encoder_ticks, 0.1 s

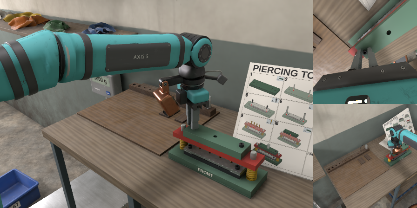R joints 26 0 101 0 79 -159, 599 -260 130, 1 0 -100, -73 -69 -1, 18. Base. Camera -111 -486 572, 81 39 -45, 40 -91 -6
2343,2050,3194,2052,2944,233,18,0,0,2048

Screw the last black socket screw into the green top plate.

2342,2051,3192,2048,2948,142,18,0,0,2048
